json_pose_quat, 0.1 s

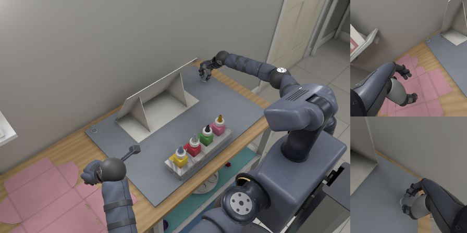R 751 -392 906, 0 0 -100, 99 -17 0, 18, tips 15 29 124, 23 63 125, 6 62 125, -10 40 61, -21 39 55. L 442 441 1113, 0 0 -100, -99 -14 0, 48, tips 15 -15 125, 24 -78 126, 6 -78 125, -10 -41 66, -21 -39 59. Base. Camera -85 600 1985, 50 -45 -74, -67 -74 1
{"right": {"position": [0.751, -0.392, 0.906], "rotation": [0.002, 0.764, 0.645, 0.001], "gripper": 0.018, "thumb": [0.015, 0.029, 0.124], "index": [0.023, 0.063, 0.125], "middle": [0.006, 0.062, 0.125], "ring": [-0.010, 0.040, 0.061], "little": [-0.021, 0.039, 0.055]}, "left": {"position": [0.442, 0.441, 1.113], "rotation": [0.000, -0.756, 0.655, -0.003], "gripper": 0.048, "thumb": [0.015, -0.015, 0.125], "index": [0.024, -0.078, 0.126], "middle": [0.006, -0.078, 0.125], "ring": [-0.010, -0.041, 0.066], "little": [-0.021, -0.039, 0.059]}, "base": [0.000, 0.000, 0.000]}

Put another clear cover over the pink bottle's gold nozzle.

{"right": {"position": [0.751, -0.392, 0.912], "gripper": 0.003, "thumb": [0.016, 0.041, 0.121], "index": [0.022, 0.057, 0.124], "middle": [0.006, 0.056, 0.123], "ring": [-0.010, 0.040, 0.058], "little": [-0.021, 0.039, 0.054]}, "left": {"gripper": 0.047, "middle": [0.006, -0.079, 0.126]}}
